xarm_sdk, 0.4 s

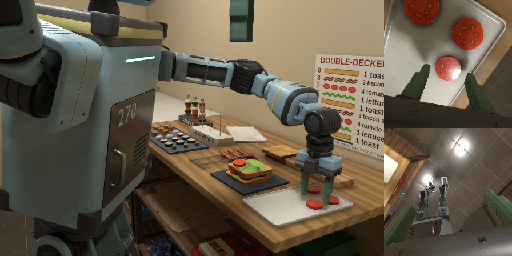R 360 -240 467, 0 0 -100, 0 -100 0, 110. L 537 178 39, 0 0 -100, 79 -61 0, 57. Base. Camera 403 -729 457, -23 94 -25, 97 23 0
right.set_servo_cartesian([359.5, -240.0, 466.7, -180.0, -0.1, 0.0])
right.set_gripper_position(850)
left.set_servo_cartesian([537.4, 177.6, 39.3, -179.9, 0.3, 52.3])
left.set_gripper_position(443)
base.move(0.0, 0.0, 0.0)

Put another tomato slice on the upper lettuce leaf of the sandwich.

right.set_servo_cartesian([359.4, -239.9, 466.9, -180.0, -0.2, 0.0])
left.set_servo_cartesian([538.2, 177.6, 17.9, -180.0, 0.2, 52.3])
base.move(-0.1, 0.1, 0.0)
